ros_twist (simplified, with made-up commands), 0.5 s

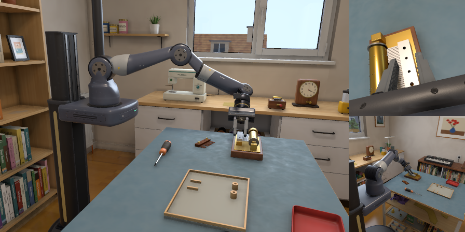R 701 14 71, 6 -76 -65, -100 -7 -1, 31. Base. Camera 779 -1085 422, -31 92 -26, 95 32 2

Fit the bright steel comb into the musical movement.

twist: {linear: {x: -0.008, y: -0.001, z: 0.046}, angular: {x: 0.04, y: 0.04, z: 0.04}}
gripper: {position: 0.026}
cmd_vel: {linear: {x: 0.000, y: 0.000}, angular: {z: 0.000}}
